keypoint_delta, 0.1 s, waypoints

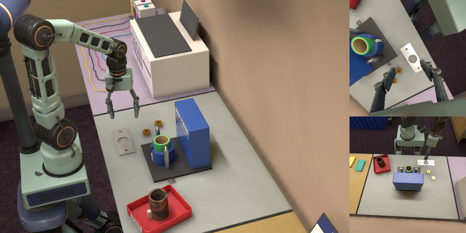R -254 1121 1529, 1 100 -1, -100 1 2, 81. Base. Camera 1279, -3 60 80, 100 5 0

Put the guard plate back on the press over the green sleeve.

R479583516495500525500498477 B500500500
